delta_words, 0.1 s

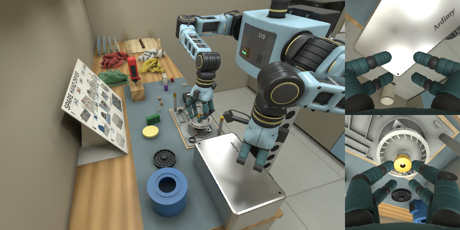R 90 473 593, -12 98 -14, 75 0 -66, 25, tips 18 -20 131, 19 21 131, -19 19 131, -19 -18 130. L 194 396 311, 0 100 1, 53 0 85, 28, tips 19 22 110, 19 -22 109, -19 -22 109, -19 22 109. Base. Camera 1440, -2 62 79, 100 3 0

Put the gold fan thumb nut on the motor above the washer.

R left 2 away 4 cw 19 close 3t500502499i500498499m500500500r500500500 L right 0 close 1t500501500i500500500m500500500r500500500 B500500500
